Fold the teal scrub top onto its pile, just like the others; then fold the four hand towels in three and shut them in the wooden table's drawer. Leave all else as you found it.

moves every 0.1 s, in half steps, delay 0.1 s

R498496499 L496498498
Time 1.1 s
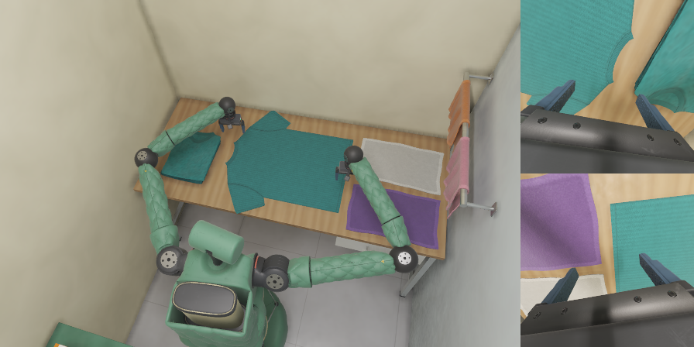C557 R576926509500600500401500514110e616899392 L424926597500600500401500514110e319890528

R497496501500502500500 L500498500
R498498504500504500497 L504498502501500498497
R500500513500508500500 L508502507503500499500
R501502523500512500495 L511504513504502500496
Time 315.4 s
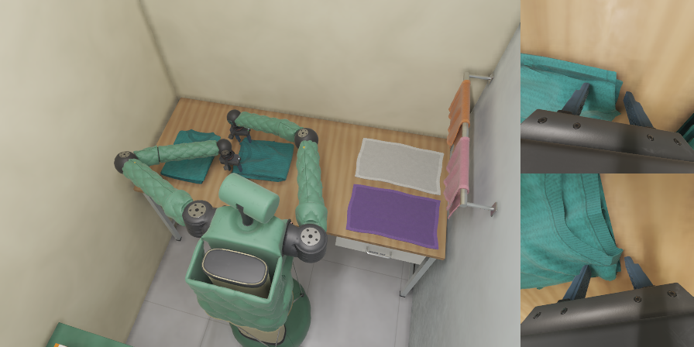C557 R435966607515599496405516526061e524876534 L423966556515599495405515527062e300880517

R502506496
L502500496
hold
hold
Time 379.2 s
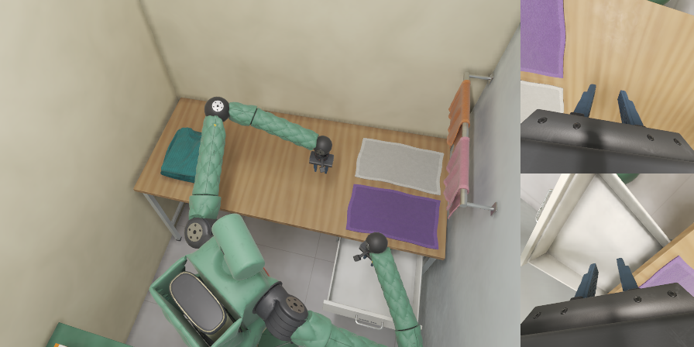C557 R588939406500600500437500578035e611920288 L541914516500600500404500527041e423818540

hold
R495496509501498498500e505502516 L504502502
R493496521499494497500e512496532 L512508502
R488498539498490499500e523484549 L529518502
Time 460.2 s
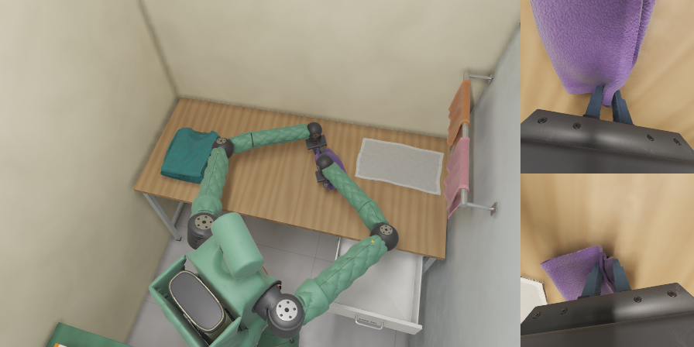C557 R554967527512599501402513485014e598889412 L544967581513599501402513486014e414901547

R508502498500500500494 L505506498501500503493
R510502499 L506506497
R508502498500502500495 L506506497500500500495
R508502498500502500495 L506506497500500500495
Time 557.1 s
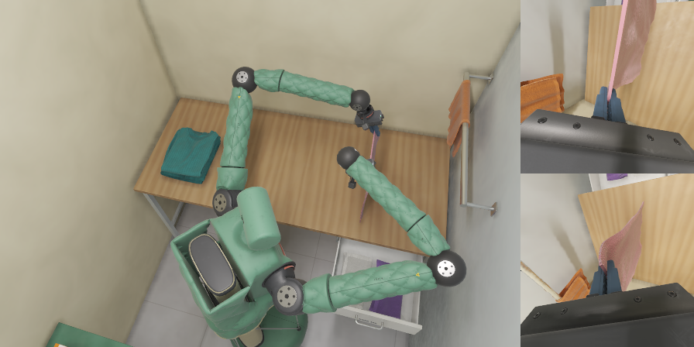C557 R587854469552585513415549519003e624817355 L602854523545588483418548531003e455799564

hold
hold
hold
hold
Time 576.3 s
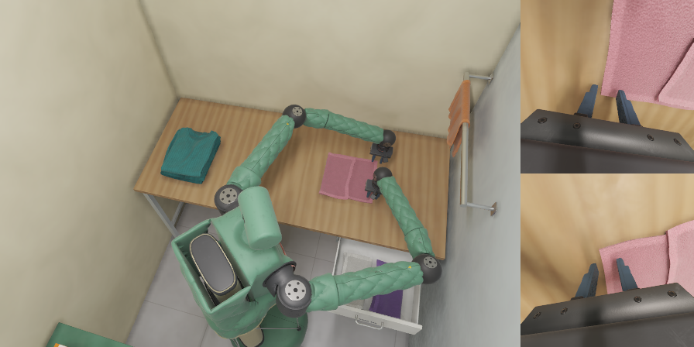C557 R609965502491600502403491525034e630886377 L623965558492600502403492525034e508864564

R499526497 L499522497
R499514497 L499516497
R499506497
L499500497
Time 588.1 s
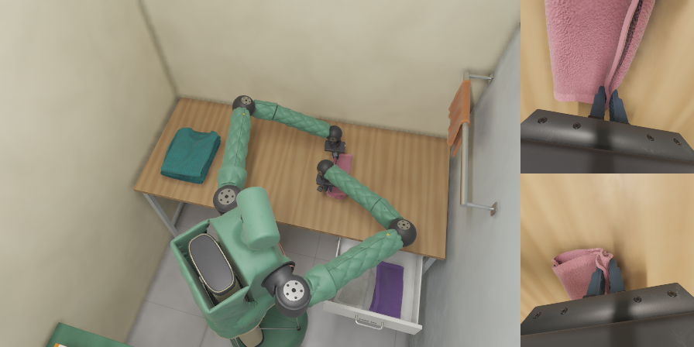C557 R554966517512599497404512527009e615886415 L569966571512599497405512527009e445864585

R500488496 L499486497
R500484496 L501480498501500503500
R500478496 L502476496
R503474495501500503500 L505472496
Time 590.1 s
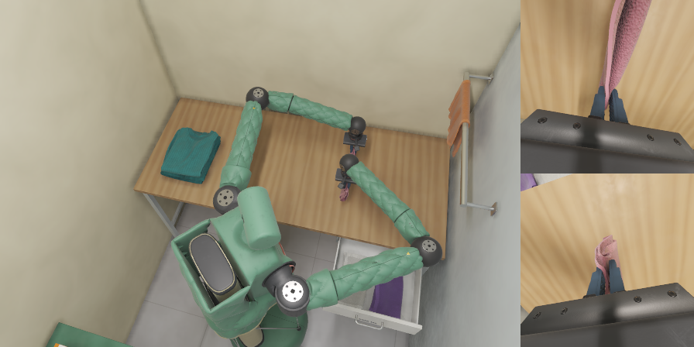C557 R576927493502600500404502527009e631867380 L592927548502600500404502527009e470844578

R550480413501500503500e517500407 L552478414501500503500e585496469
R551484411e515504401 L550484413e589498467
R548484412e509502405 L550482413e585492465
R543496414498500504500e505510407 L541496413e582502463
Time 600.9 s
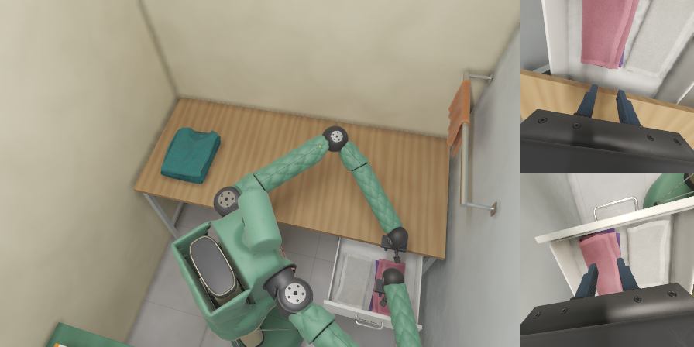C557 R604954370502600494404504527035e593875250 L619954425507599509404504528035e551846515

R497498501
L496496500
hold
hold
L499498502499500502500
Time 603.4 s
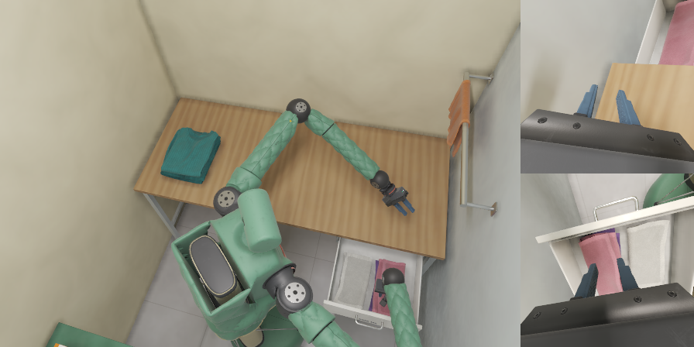C557 R604954370502600494404504527035e593875250 L644923466571542443450586502035e506846563

L502418629488476448500e426544553
L493418638489472449500e423540549
L481422638493470451500e427534542
L473424640495468454500e430528537
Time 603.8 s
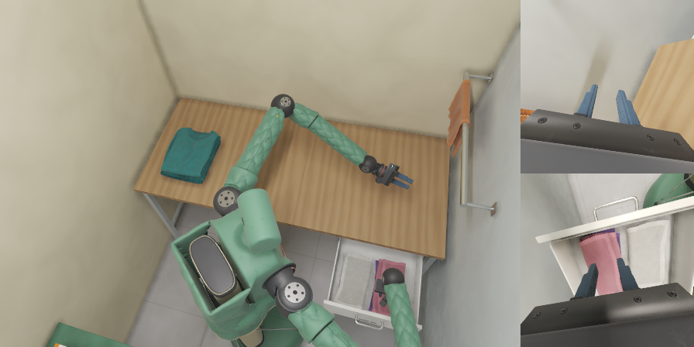C557 R604954370502600494404504527035e593875250 L643903499591503459491599488035e488851573

L463430642498466458500e433524532
L456438635501466462500e441522525
L451444631501464464500e442522523
L446448623502464467500e449518518
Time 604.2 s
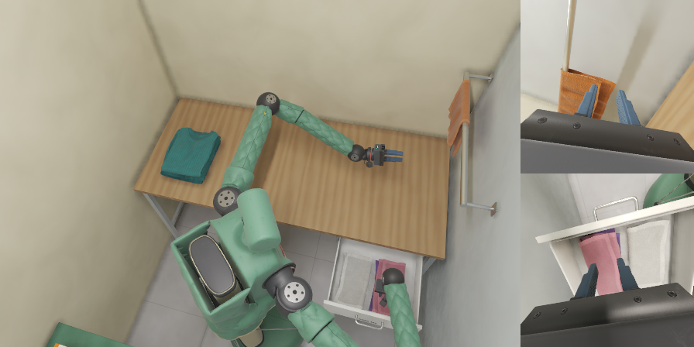C557 R604954370502600494404504527035e593875250 L634890529596476483523597491035e471854580

L443458612503466470500e456516514
L446466598502470476500e462516511
L448468588503472479500e467514510
L451474573502476483500e474512506
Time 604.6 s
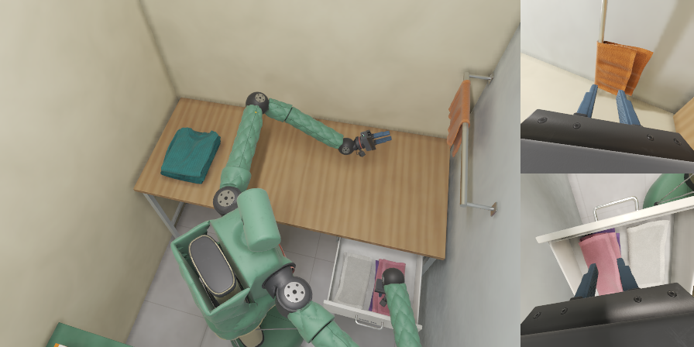C557 R604954370502600494404504527035e593875250 L622882552591458504542591502035e459856583

R497496501 L458480559500480487500e482508504
L466486545501484489500e489512503
L476486532502488492500e496510503
L486494517e504508500
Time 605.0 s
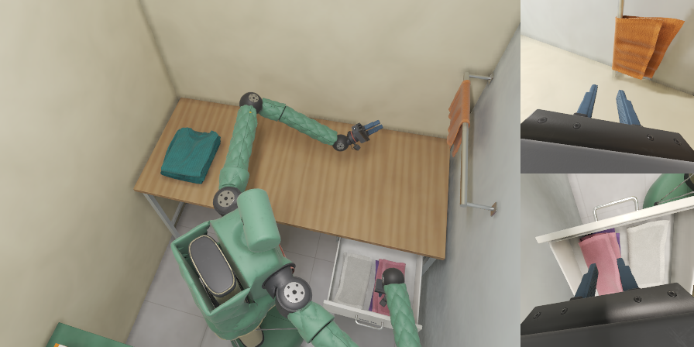C557 R604953370502600494404504527035e593874250 L614879562586451515549587509035e454857584

L493498505e510506499
Le513504498
hold
hold
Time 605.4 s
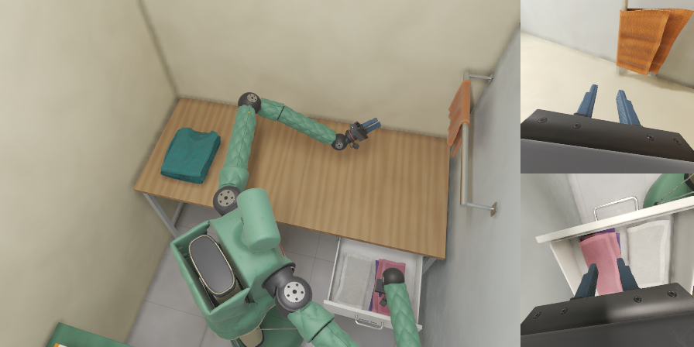C557 R604954370502600494404504527035e593874250 L614879563585450515549587509035e453857584

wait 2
R497496501 L496498503
R498496504
R499494506
R500492509 L496498503501498498500
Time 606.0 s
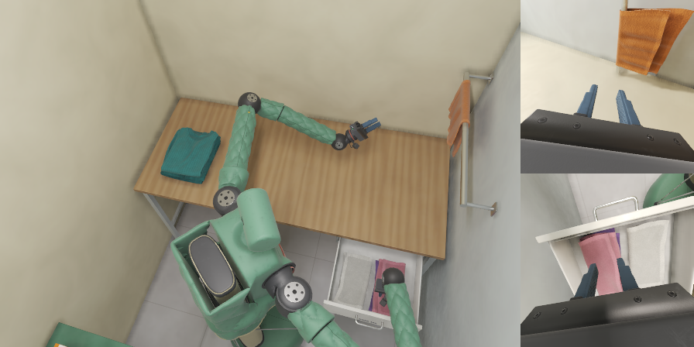C557 R604953371502600494404504527035e593874250 L614879563586450515549587509035e453857584

R500488512501498498500
R501486514 L495498504
R501486519499500497500 L497498505
R501484523500500496500 L496500507
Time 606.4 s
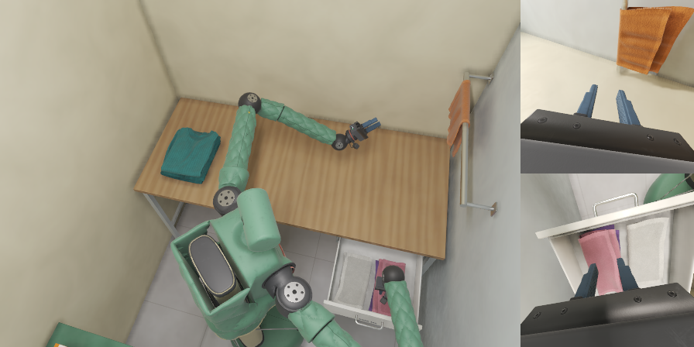C557 R604951373503600494404504526035e596874253 L614879564585450516549586510035e453858584

R502482526500498496500 L496500507499500497500
R503480527500498496503 L495500509499498497500
R505478532 L495500509
R504478534500498496500 L495500509501498498503
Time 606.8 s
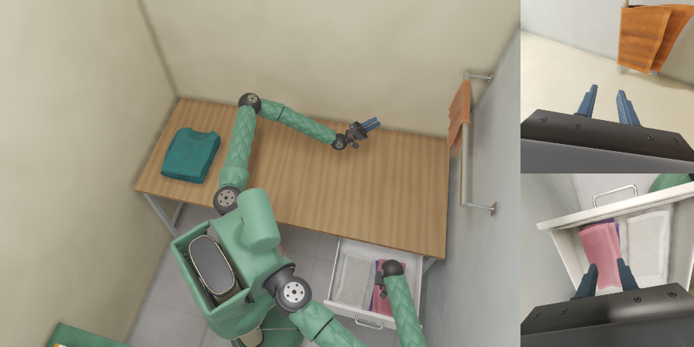C557 R605948379506600494404507525036e601874258 L614880565584449516550586510035e453859584

R504476539500496496500 L494502511
R506474542500498496500 L496502511
R506472547501498494500 L496502511501498498500
R506474547501498494500 L496502511
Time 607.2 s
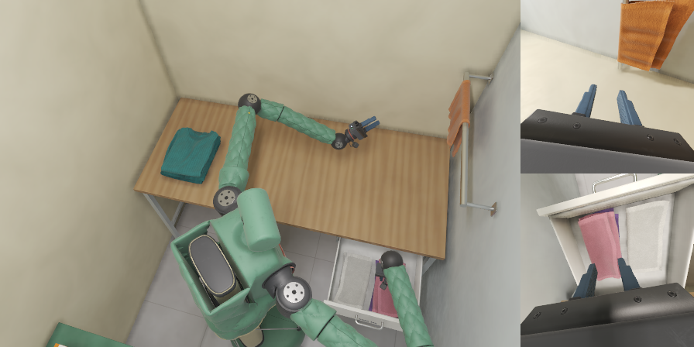C557 R607943389510599495403511523038e608874267 L613881568584448517551585511038e453860584

R507474549500496496500 L494502511499498497500e513504498
R508474552500496496500e541492559 L494502511e513504498
R508474552501498494500e541488563 L496502511501498498500e517508498
R508474552499498493500 L495500513502498496500e517508498
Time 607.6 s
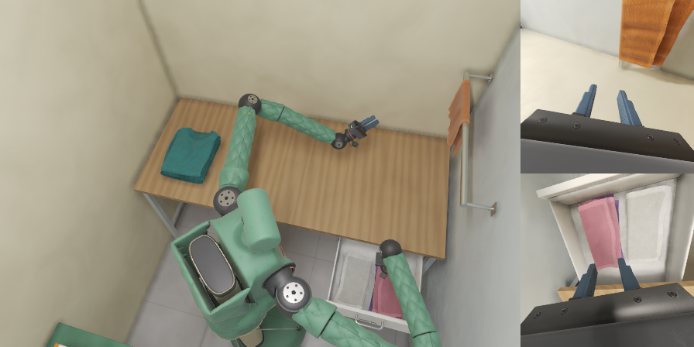C557 R609937401514599495403515521038e615872278 L613882570583447518552585512038e453860584

R506478551499498493500 L494504511e517512498
R508476552501496494500 L496502511e513506498
R508476552501496494500 L496502511501498498500
R508480552501498494500 L495502509
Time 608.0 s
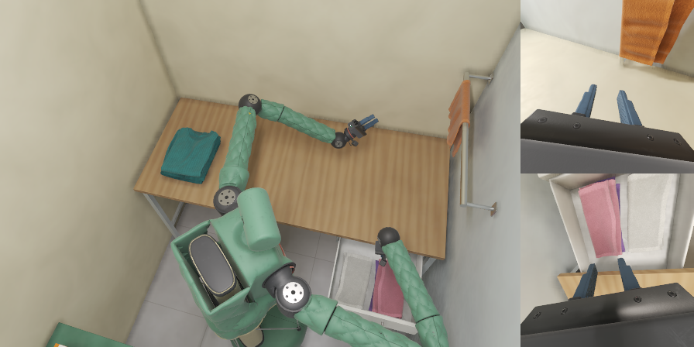C557 R611933412519598496404519519038e622871290 L612883573582445518553584513038e453861584

R509480555500496491500 L497500510499498497500
R510480553500494487503e528490570 L496502511499498497500
R511480554498494483500e528486574 L496502511501498498500
R509480558499492481500e527486576 L495500509501498498500
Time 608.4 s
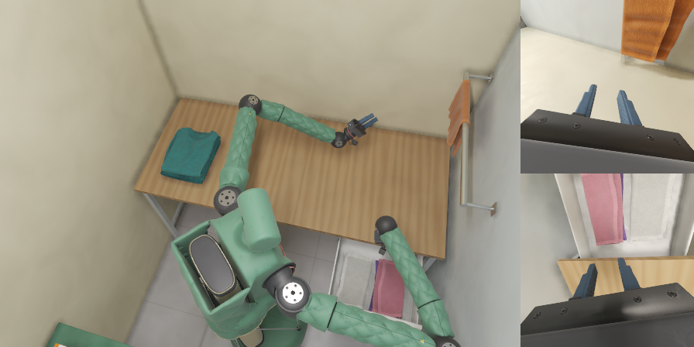C557 R613929423526597496405526516038e627868304 L612884575581444520554583513038e453862584

R509482559500492479500 L495504509501498498500
R510478560500492479500 L497498510502498496503
R508482561498492478500 L497504510
R508482561498492478500 L497502510
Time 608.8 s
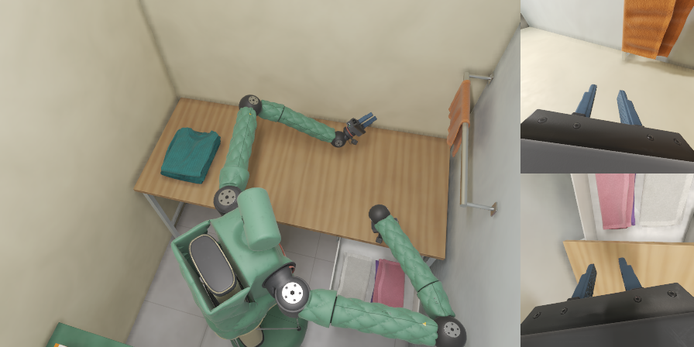C557 R615926436540592497409540510041e632866320 L611885578579443520555582515041e453863584

R507482563500492479500 L497502510499498497500
R508482561500492479500 L497500510
R505482562500492479500e510488578 L498500508501498498500
R504482564500492479500e507482579 L496500507
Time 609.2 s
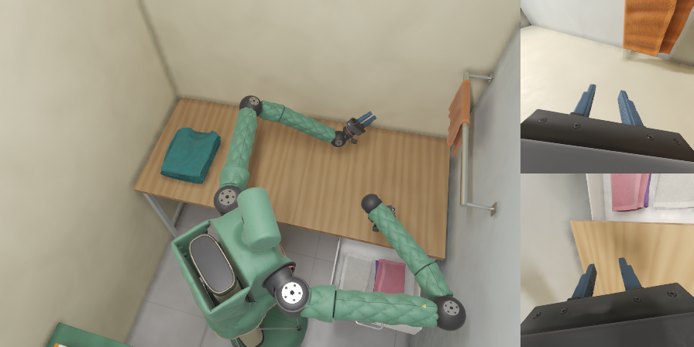C557 R617922452556583500417556504041e634863336 L611887581578442521556581515041e453864584

R504482564500492479500 L496502507501498498500
R505482562499492481500 L497502510
R505482562499492481500 L498498508501498498500
R505482562498492478500 L498500508501498498500e523502496
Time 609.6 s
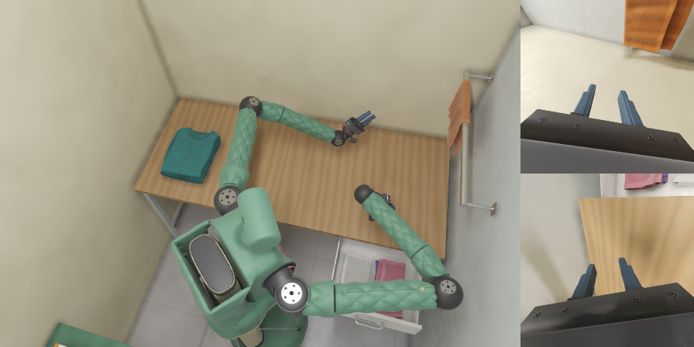C557 R618919467567574503426567499041e634859352 L610888584577441522557580516041e453865584

R503480561498492478500 L498502508501498498500e523502496
R503480561500492479503 L498500508501498498500e520510497
R501482560505492475500 L496502507e520512497
R502478563507488470500 L498502508501498498500e520514497
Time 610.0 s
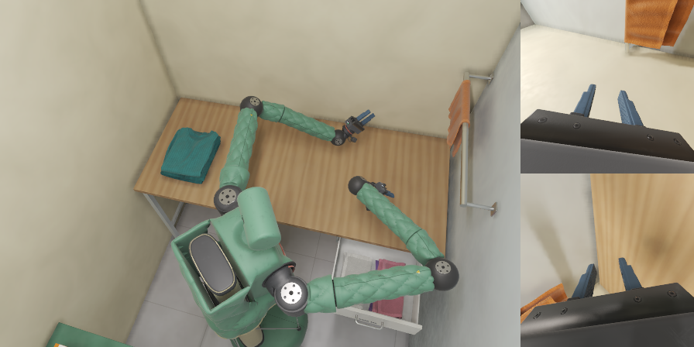C557 R618915481579561507439579495041e632855367 L610889586576440523558580518041e454865584

R501478560507486467500 L498502508502498496500e523514496
R499476561508486465500 L498502508
R496478562507488467500e484486567 L498500508
R496476562508488468500e480482569 L496500507499498497500
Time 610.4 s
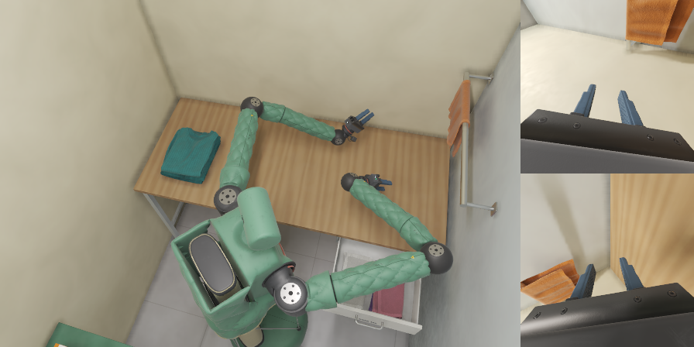C557 R618912493589542517458590495044e629851381 L610890589575438523559579519041e455866584

R493476562509486466500 L496502507
R491476561508486465500 L498502508501498498503
R490478560507488467500 L497500510
R491478559508488468500 L498500508501498498500
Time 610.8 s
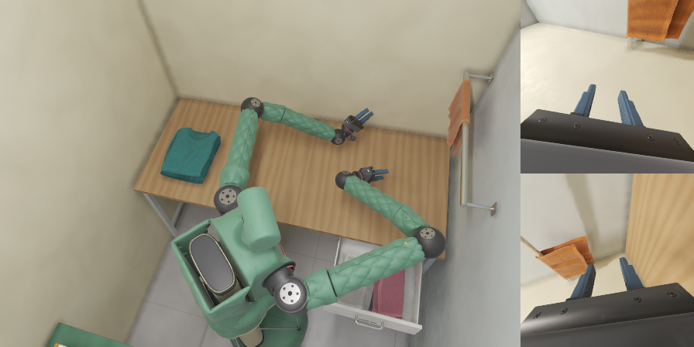C557 R617907509595515529485599498044e624847394 L609891592574437524560578520041e455868584

R491480559508486465500e473490565 L498500508
R490480556508486465500e470490568 L498500508501498498500
R489482553509490466500e470500568 L497500510
R491486550513494468500 L498502508501498498500
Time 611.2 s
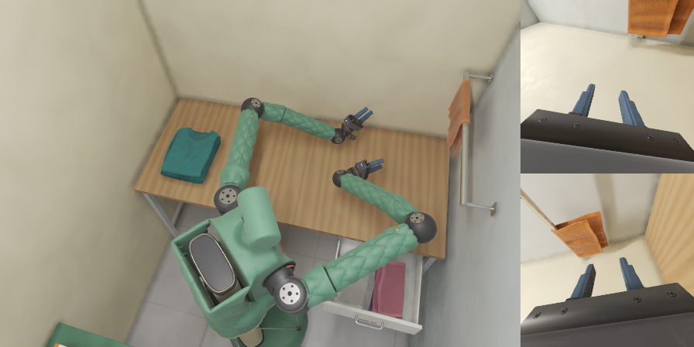C557 R615904521593492537507600503044e618844407 L609892594573436524561577521044e455868584

R491484550513496468500 L498502508
R490484547513498468500 L498502508499498497500
R489484544513498468500 L498500508
R490486540514496471500e472534555 L496500507501498498500
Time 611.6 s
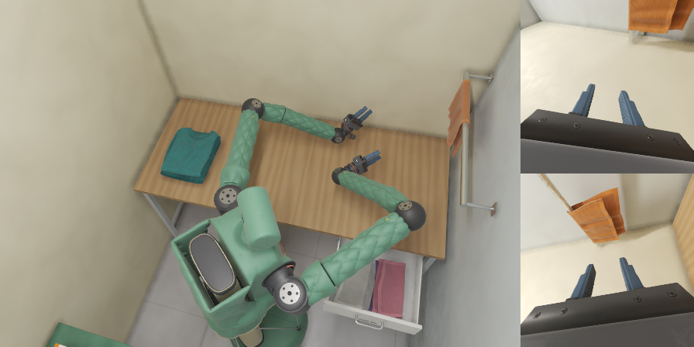C557 R613901532587466537531594513044e611846420 L609893596572435526561576521044e456870584

R488486534513496473500e486554538 L496498507
R490488531512498474500e491562529 L497498505501500498500
R492492527510498478500e490562526 L500500504501500498500
R491492525507498479500e492564523 L498502504501498498500
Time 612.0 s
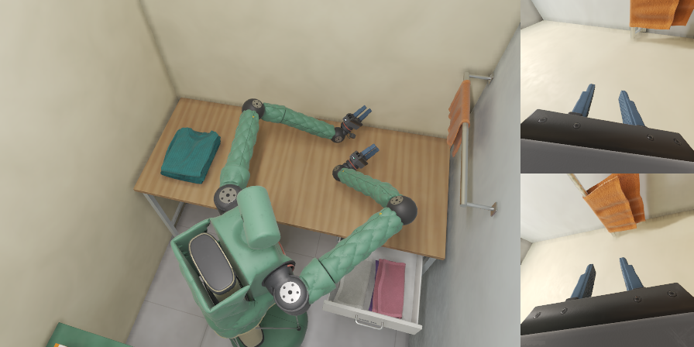C557 R611899540577447535548585523044e609855426 L608894599571434526562575522044e456871584

R492490523508498481500e491554520 L498498504
R493490517507498483500e488542523 L499496502
R492494514506498485500e488544523 L497500501
R493492512505500487500e490542518 L496496503501500498500
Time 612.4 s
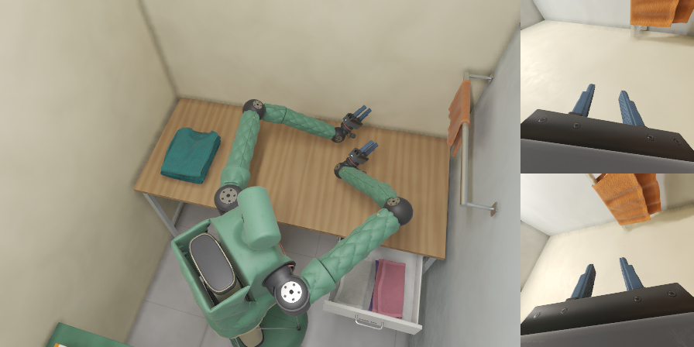C557 R609898546568434532559575528044e607862429 L608895600570434526562575523044e457871584

R495496509503500490500e492542514
R497498505504498493500e494542511
Re497538505 L499498497500498500500
R497494501501500498500e498532504 L500496500
